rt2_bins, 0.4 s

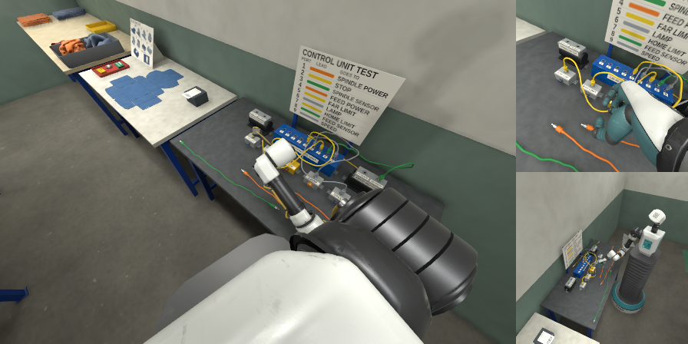R 424 -341 160, 35 20 -91, 40 -92 -5, 14, tips 17 27 106, 17 67 108, 6 44 74, -10 40 66, -21 39 59. Base. Head -33 55. Camera 51 -44 730, 48 -31 -82, -54 -84 0

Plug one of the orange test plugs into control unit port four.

0 129 129 95 128 128 128 217 128 128 128 128 128 128 128 128 128 128 128 128 128 128 128 128 128 128 128 128
